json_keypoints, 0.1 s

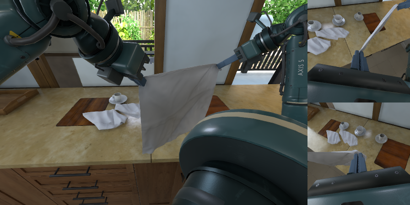R 209 -583 395, 74 -8 -67, -9 -100 3, 2. L 315 -257 401, 14 -69 -71, -98 -21 1, 2. Head -47 34. Camera 90 -65 527, 56 -61 -55, -73 -68 0
{"right": {"points": [120.6, -573.1, 475.8, 209.9, -572.3, 394.9, 208.0, -594.0, 395.5]}, "left": {"points": [298.3, -174.4, 486.6, 304.5, -258.9, 401.0, 325.7, -254.4, 400.9]}, "head": [-0.825, 0.587]}

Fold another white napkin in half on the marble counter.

{"right": {"points": [127.6, -571.8, 456.9, 210.7, -570.5, 369.7, 210.6, -590.5, 371.7]}, "left": {"points": [297.7, -175.8, 464.1, 308.1, -257.2, 376.0, 327.5, -252.1, 375.8]}}
